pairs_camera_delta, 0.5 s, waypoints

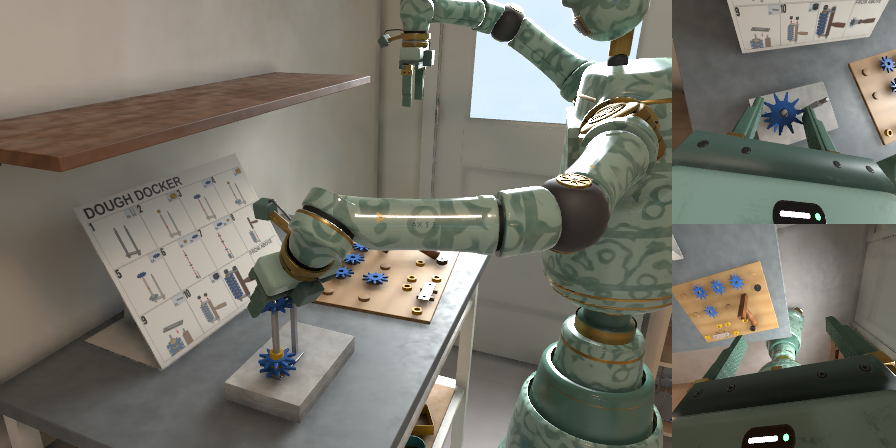R 190 -311 1337, 1 93 36, 36 -34 87, 110. L -91 113 794, -39 54 74, 79 -22 57, 55. Base. Camera 552, -1 -93 -36

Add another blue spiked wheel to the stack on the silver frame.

R: position x=+0 y=+0 z=+0 | L: position x=+0 y=+53 z=+21 rotation rx=+0.0 ry=+0.0 rz=+0.0 grip=-8 | base forward=+0 left=+0 turn_left=+0.0
